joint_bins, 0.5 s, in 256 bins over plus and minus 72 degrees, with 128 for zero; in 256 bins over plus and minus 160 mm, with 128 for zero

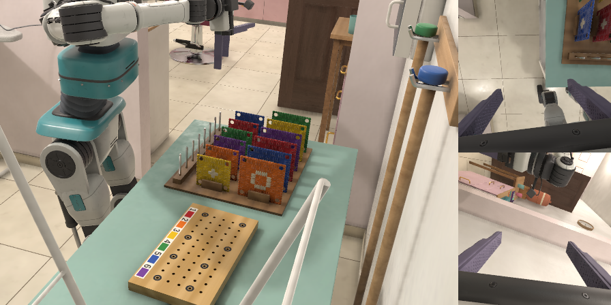R joints 117 56 -109 118 11 7 -8, 492 -3 470, 39 92 -6, -16 13 98, 128. L joints 91 51 -79 118 96 -100 68, 391 203 222, 0 0 -100, 0 -100 0, 128. Torso joints 392. Base. Camera 668 -1453 775, -12 87 -48, 98 17 6

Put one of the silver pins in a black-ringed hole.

137 139 124 138 183 67 178 255 128 128 128 128 128 128 128 255 128 128 128 128
